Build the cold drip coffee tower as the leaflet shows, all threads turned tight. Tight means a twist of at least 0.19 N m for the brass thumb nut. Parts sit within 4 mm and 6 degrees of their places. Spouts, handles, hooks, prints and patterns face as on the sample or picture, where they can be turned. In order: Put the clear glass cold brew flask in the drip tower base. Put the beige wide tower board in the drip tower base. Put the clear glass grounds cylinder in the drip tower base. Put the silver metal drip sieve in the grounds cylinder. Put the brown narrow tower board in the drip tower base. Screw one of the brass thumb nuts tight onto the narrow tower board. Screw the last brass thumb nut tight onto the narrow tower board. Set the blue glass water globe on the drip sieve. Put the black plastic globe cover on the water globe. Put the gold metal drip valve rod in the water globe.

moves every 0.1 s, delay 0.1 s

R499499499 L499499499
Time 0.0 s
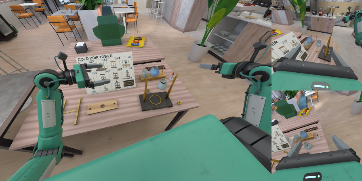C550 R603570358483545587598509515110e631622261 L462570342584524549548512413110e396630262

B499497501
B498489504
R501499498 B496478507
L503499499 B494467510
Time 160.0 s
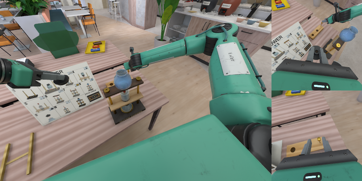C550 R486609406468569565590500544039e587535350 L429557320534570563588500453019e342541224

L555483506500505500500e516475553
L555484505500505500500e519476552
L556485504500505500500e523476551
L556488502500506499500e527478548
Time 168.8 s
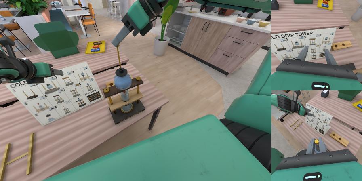C550 R483530331428569511517501599015e614505323 L401569338485571569598500521060e343538235

R501519499
R501529499
R501537499
R501538499e500509506
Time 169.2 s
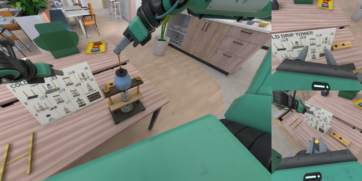C550 R483539331428569512517501599015e615507324 L401570338485571569598500521060e343539235

R501533499e499507505
R501524498e499505504
R501515498
R501507499
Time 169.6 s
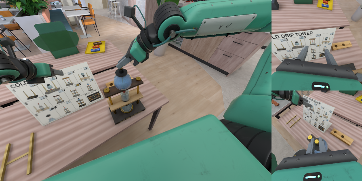C550 R483553331428569512517501599015e615510326 L401570338485571569598500521060e343538235

hold
hold
hold
R501501499500500499514
hold
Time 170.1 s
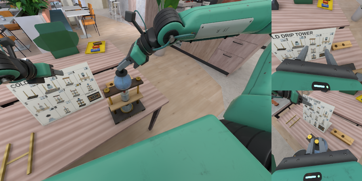C550 R483555331428568512517501599015e615511327 L401570338485571569598500521060e343539235

hold
hold
hold
hold
R507490498
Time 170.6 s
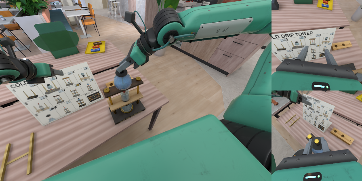C550 R484555331428569512517501599029e615511327 L401570338485571569598500521060e343539235

R516480497
R528476498
R536479499
R543484502
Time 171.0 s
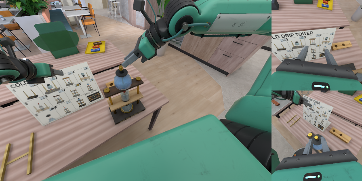C550 R492548331428569512517501599029e622514323 L401570338485571569598500521060e343539235

R546490505500500500540
R548495506500500500540e535533471
R546498506500500500540
R537498504500500500519
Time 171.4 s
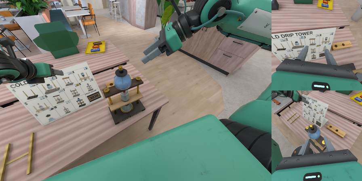C550 R511544333428568512517500599062e637527311 L401570338485571569598500521060e343538235

R526499503
R513500502
R504500500
hold
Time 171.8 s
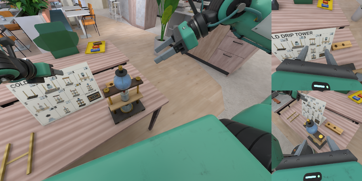C550 R521544335428568512517501599070e644536304 L401569338485571569598500521060e343538235

hold
R500499499
hold
hold
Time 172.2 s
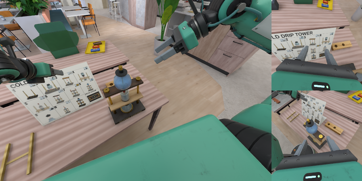C550 R521544335428568512517501599070e644536304 L401570338485571569598500521060e343538235

hold
hold
hold
hold
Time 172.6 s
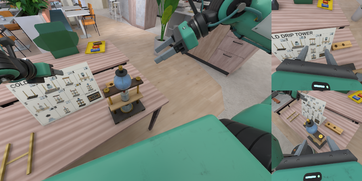C550 R521544335428569512517501599070e644536304 L401570338485571569598500521060e343538235

done
